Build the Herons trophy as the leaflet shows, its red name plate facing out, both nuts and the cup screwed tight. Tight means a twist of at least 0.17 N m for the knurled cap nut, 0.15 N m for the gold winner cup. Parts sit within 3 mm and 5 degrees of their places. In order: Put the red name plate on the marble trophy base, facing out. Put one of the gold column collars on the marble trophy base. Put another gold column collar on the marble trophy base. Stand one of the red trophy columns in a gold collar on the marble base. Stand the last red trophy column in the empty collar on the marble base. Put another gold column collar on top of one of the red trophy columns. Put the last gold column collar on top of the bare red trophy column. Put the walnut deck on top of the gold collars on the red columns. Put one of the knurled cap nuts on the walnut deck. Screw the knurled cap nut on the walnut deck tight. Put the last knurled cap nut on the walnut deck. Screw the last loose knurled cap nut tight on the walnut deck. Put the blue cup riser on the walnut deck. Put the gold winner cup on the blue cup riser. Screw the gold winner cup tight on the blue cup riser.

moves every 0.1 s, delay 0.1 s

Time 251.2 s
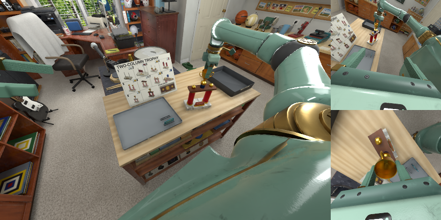C550 R560592394500600501484501401052e592537328 L434535301585536539547484413110e378556220

R502500498498551501500
R502500498498551501500
R502500498498551502500e500495500
R502500498499552502500 Le501502501
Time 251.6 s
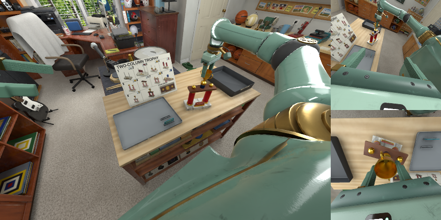C550 R560592394501600501419501442052e592536329 L434535301585536539547484413110e378556220

R501500498499552502500
R501500499499551502500
R501500499499552502500e501495500
R500500498500551503500
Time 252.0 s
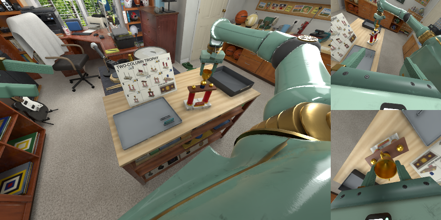C550 R560592394502600500402502518052e591535329 L434535301585536539547484413110e378556221

R500500498500551502500
R500500499500551502500
R499500500500551502500
R499500500500548501500
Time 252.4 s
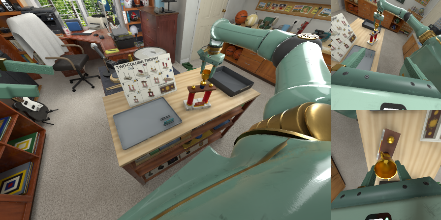C550 R560592394501600499443501582052e591534329 L434536301585536539547484413110e378557221

R499500499501529501500
R499500500501510501500
R499500500
hold
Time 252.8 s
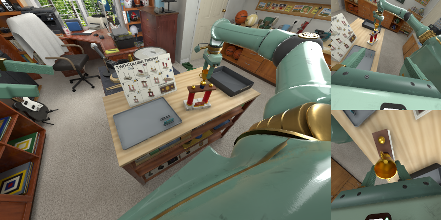C550 R560592394500600499484501599052e591534329 L434536301585536539547484413110e377557221

R499500500501501501540
R499500500501501501540
R499500500501501500540
R500500500500501500511
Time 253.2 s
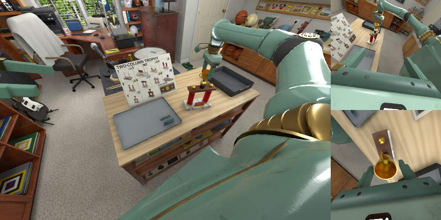C550 R560592394500600500484500599085e591534329 L434536301585536539547484413110e378557221

hold
hold
hold
R500499499
